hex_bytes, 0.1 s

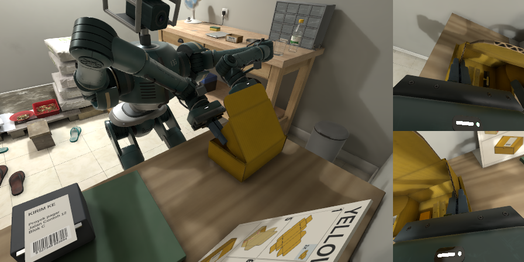R 96 373 477, 56 41 -72, -80 7 -59, 2. L 232 353 601, 57 55 -61, -69 -7 -72, 2. Base. Camera 1286, 2 59 81, 100 -3 0

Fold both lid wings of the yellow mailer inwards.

800800800800800800FFF800800800800800800DF1800800800
